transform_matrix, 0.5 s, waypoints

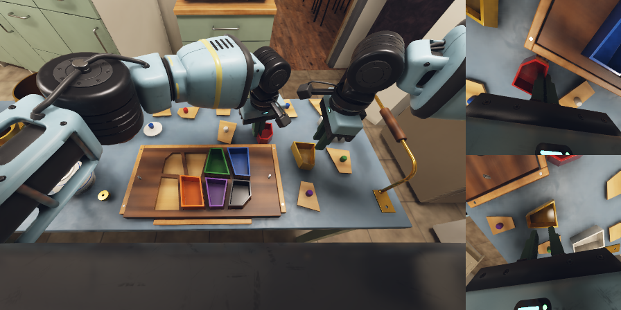R 482 -224 830, -1 1 -100, 99 -10 -1, 22. L 561 -76 768, 0 0 -100, -25 97 0, 2. Base. Head 0 58. Camera 210 0 1204, 52 0 -85, 0 -100 0
right matrix: 0.100 0.995 -0.010 0.482 0.995 -0.100 0.011 -0.224 0.010 -0.011 -1.000 0.830; gripper: 0.022
left matrix: -0.968 -0.251 0.002 0.561 -0.251 0.968 0.000 -0.076 -0.002 0.000 -1.000 0.768; gripper: 0.002
base: 0.000 0.000 0.000
head: -0.001 1.021

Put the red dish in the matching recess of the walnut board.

right matrix: 0.108 0.994 -0.001 0.517 0.994 -0.108 0.002 -0.214 0.002 -0.001 -1.000 0.801
left matrix: -0.784 -0.621 0.005 0.553 -0.621 0.784 0.002 -0.058 -0.005 -0.001 -1.000 0.830; gripper: 0.000
head: -0.002 1.020
